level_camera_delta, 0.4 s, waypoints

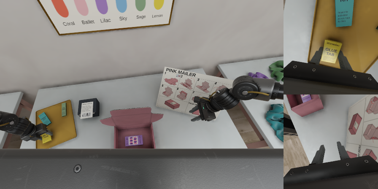R 288 656 256, -34 94 0, 0 0 100, 40. L -605 801 177, 0 100 0, 88 0 48, 49. Base. Head 0 59. Camera 828, 0 86 52, 100 0 0

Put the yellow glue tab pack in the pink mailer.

R500500500 L520419496500508500496 B500500500
